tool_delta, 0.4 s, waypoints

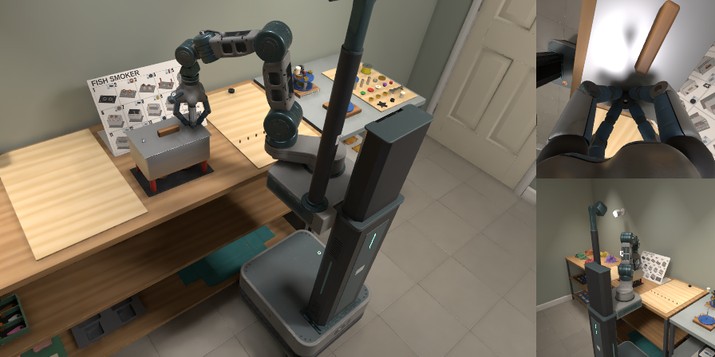R -199 857 1197, 1 100 -1, -23 1 97, 24, tips 0 -21 157, 21 0 158, 0 22 157, -22 0 157. Base. Camera 1063, 6 68 73, 100 -9 0

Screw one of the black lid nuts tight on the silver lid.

R499500500500500604486t500515493i478500488m500476488r522500489
